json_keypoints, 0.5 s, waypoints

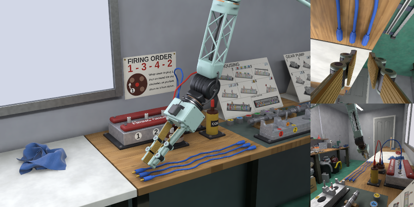R 793 -449 77, 73 6 -68, -9 100 -1, 28. Camera 1347 615 653, -46 -84 -29, -87 48 -3
{"arm": {"points": [705.2, -456.1, 158.5, 795.3, -473.4, 77.5, 791.1, -425.3, 77.0]}}

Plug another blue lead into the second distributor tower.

{"arm": {"points": [719.1, -453.1, 109.1, 809.0, -469.4, 27.7, 804.9, -421.3, 27.8]}}
